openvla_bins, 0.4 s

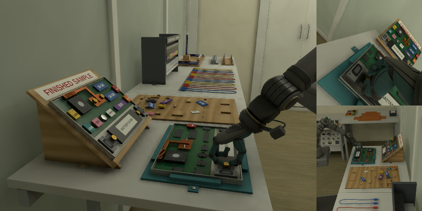R 167 149 657, 1 95 30, -97 -6 23, 5, tips 13 26 91, 16 49 92, 6 38 59. Base. Camera 1124, -1 -95 -30

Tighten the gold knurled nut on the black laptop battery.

128 128 128 128 128 128 32 124 123 129 130 135 130 128 128 128 128 128 128
